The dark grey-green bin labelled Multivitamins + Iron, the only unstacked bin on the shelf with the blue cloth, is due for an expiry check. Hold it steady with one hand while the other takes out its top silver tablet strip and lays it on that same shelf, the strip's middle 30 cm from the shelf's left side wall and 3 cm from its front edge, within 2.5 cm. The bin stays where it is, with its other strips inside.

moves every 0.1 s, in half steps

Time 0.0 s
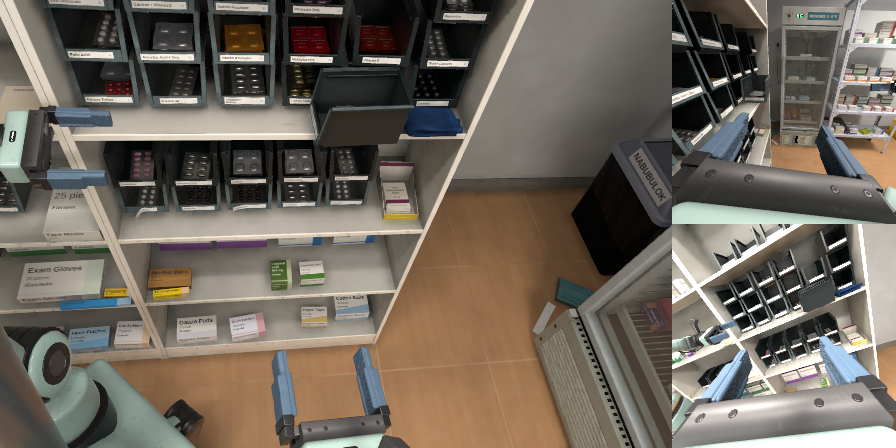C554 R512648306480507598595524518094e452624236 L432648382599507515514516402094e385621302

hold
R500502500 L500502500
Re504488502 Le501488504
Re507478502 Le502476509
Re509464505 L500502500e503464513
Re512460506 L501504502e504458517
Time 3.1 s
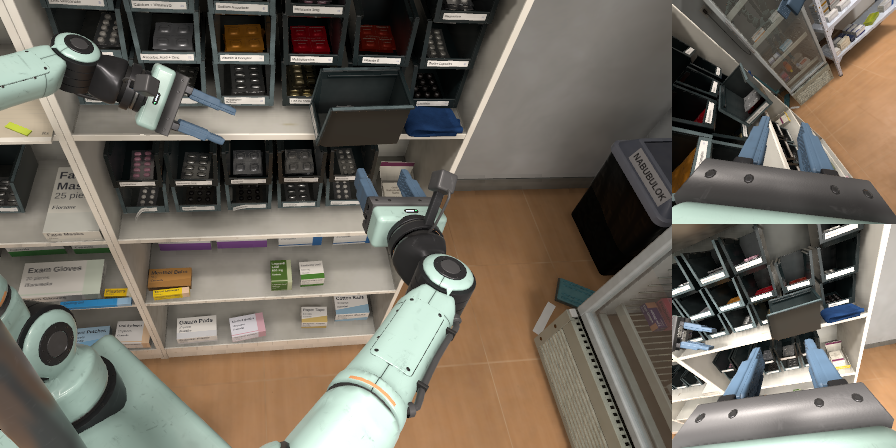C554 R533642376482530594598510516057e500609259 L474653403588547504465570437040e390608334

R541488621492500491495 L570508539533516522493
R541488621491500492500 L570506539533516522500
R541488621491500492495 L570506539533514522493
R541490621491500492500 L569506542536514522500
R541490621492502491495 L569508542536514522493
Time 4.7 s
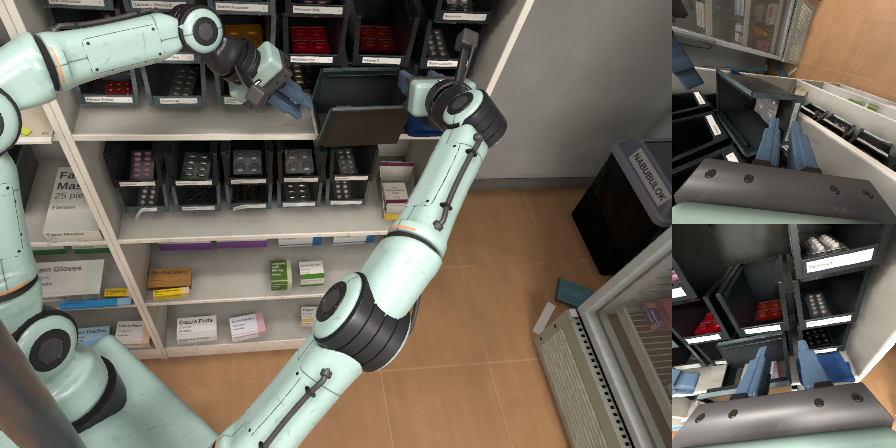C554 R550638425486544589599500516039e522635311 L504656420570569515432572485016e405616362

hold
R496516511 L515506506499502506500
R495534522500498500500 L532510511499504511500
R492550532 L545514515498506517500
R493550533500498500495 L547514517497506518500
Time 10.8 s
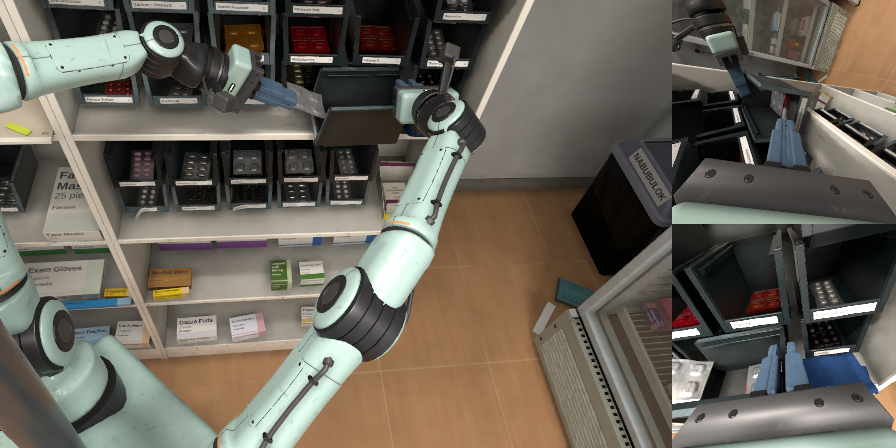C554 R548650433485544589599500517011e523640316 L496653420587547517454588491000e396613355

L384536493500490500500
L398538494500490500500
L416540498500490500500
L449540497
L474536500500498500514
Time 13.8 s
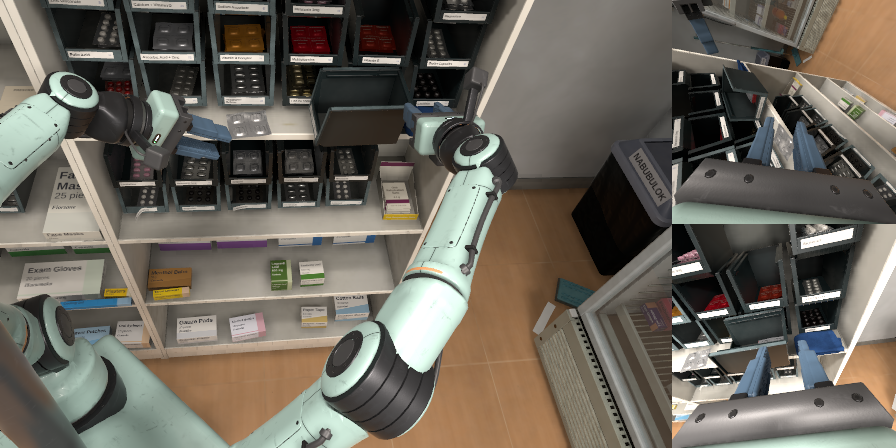C554 R551641408485544589599500516039e524625292 L471654394574557535448582476028e415608301

hold
hold
hold
hold
hold
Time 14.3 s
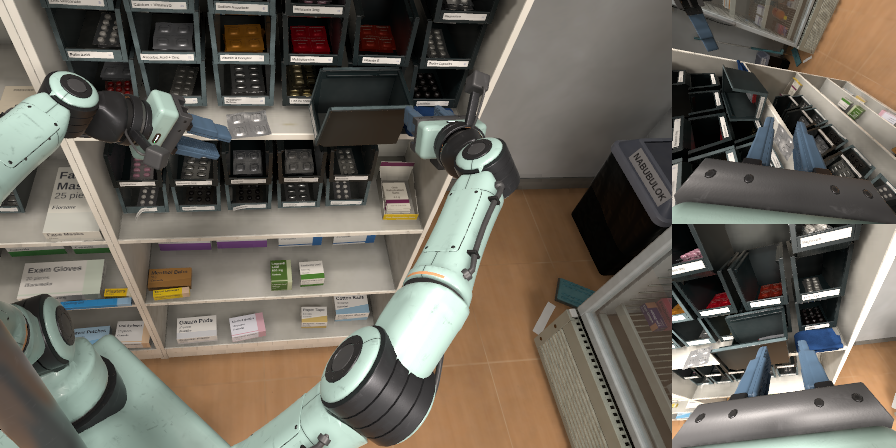C554 R551641407485544588599500517039e524624290 L471654394574557534448582476028e415608301

hold
hold
hold
hold
hold
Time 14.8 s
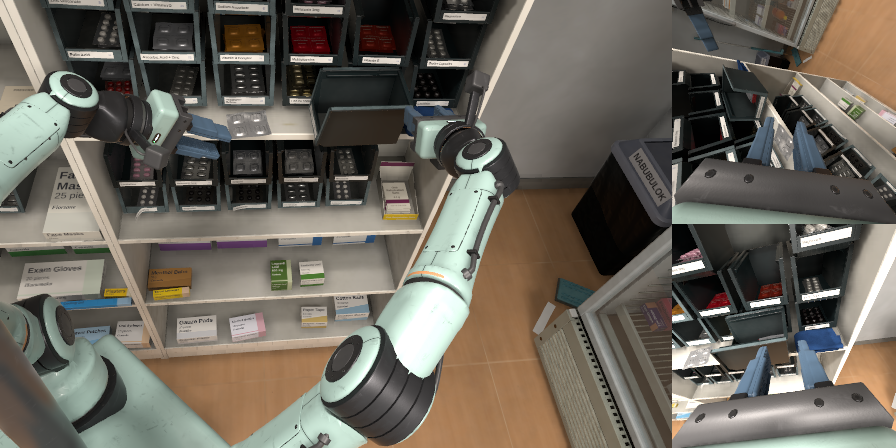C554 R551641407485544588599500517039e524624290 L471654394574557534448582476028e415608301

done
